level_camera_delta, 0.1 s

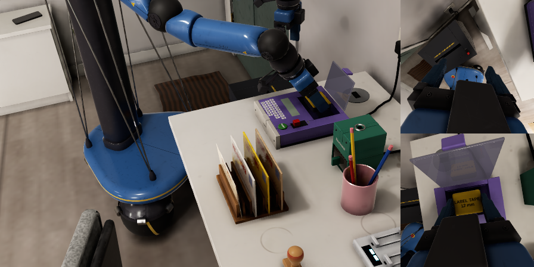R 229 772 1105, 52 85 13, 25 0 -97, 64. L 189 744 1367, 0 100 0, -51 0 -86, 94. Camera 1577, -6 61 79, 99 10 0

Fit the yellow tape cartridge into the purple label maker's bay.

R500515500500500500490 L500500500
